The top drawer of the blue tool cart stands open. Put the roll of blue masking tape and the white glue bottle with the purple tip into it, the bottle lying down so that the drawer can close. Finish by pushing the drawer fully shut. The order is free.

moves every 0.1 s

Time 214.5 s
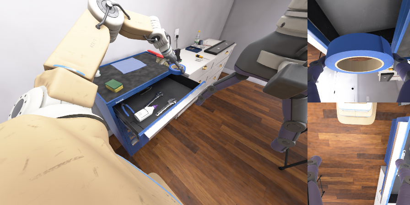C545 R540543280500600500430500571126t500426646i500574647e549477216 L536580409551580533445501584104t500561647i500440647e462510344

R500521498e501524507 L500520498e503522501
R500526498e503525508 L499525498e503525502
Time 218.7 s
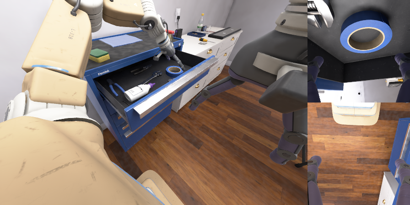C545 R535542275500600500430500571126t500426646i500574647e547479217 L531568399552580531452497587126t500572646i500429647e453502339

L501457461505515505500t500491500i500508500e490479486
L502465454505517506500t500487500i500512500e489481486
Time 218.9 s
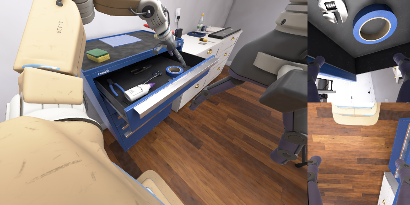C545 R535542275500600500430500571126t500426646i500574647e547479217 L531558391552580529462492592122t500570646i500431647e450497335

L502475450505517506500t500488500i500511500e489487490
L502485447505517506500t500493500i500511500
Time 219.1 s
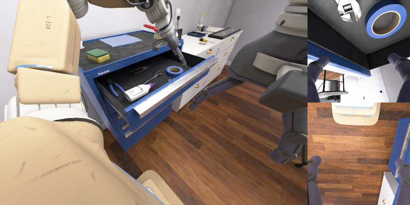C545 R535542275500600500430500571126t500426646i500574647e547479218 L532552378552582525477486596101t500559646i500441647e447494333

L503493444506518506500t500495500i500511500
L503497443505518505500t500496500i500511500e494494494
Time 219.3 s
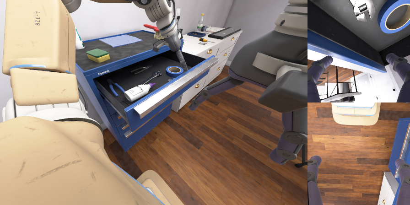C545 R535542275500600500430500571126t500426646i500574647e547479218 L533552366552583522491480598091t500556646i500448647e444491330

L503498443505518505500t500494500i500511500e496496496
L503499444505517506500t500493500i500511500e501493494
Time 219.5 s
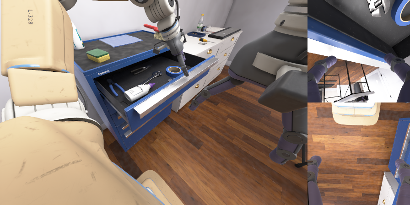C545 R535542275500600500430500571126t500426646i500574647e547480218 L534552354551584519504476597081t500552646i500454647e443490329

L503499443505517506500t500492500i500510500e505494495
L503499442505518506500t500492500i500505500e507494495
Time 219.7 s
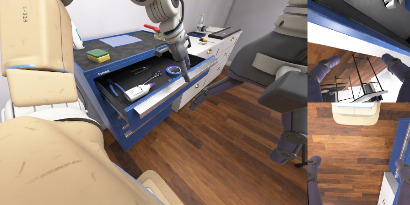C545 R535542275500600500430500571126t500426646i500574647e547480218 L534552342550585516518472594070t500547646i500460647e444488328

L503500445505518506500t500492500i500503500e511493494
L504505448505517506500t500497500e515496497
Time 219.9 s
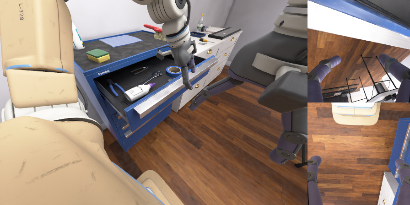C545 R535542275500600500430500571126t500426646i500574647e547480218 L535552330548587513531469590065t500542646i500461647e446487326

L503513455505517505500t500497500i500512498e517499499
L501528471504517505500t500499500i500501500e517509510
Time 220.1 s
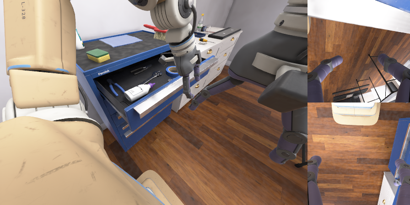C545 R535542275500600500430500571126t500426646i500574647e547480218 L536555323546588512540468586061t500542646i500464646e449486326

L497535488503514504500t500497500e514517517
L490528505502510503500e500519517
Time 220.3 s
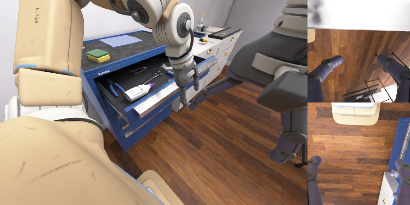C545 R535543275500600500430500571126t500426646i500574647e547480218 L534565321544590508552467579060t500540646i500464647e452489329

L483516515502505502500t500498500
L480506518501502501500
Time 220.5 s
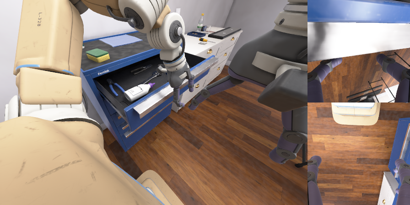C545 R535542275500600500430500571126t500426646i500574647e547480218 L530567325543590508555467577060t500539646i500463647e449492331

L480500519501501501500
L477499523504500504500
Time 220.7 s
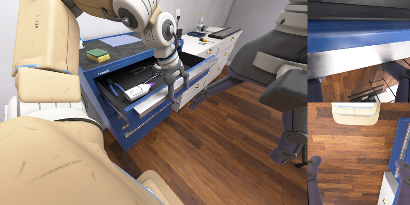C545 R535542275500600500430500571126t500426646i500574647e547479218 L526567329543590508557466575059t500538646i500463647e444494333

L472499529507498507500
L468499533509498508500
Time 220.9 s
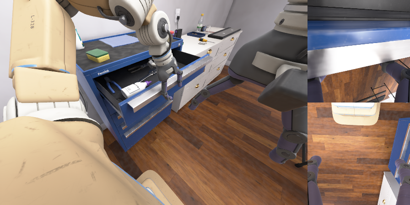C545 R535542275500600500430500571126t500426646i500574647e547480218 L520568335537592514558465574058t500538646i500463647e441494333

R499499499 L467498534509499509500e490501499
L467498533510498509500e491499498
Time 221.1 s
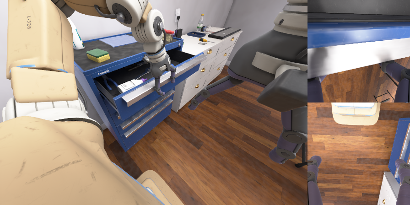C545 R535542275500600500430500571126t500426646i500574647e547480218 L513568343531593520561465571058t500537646i500463647e438494332

L468498533510498509500t500502500e492497496
L468498532510499509500
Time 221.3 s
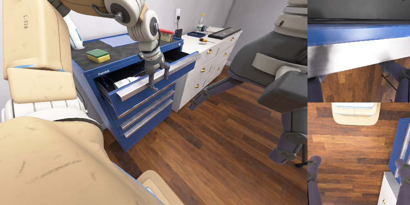C545 R535542275500600500430500571126t500426646i500574647e547480218 L506568350525593526563464569058t500538646i500463647e436494331

L468498532510499509500
L468498533510498509500e494496495
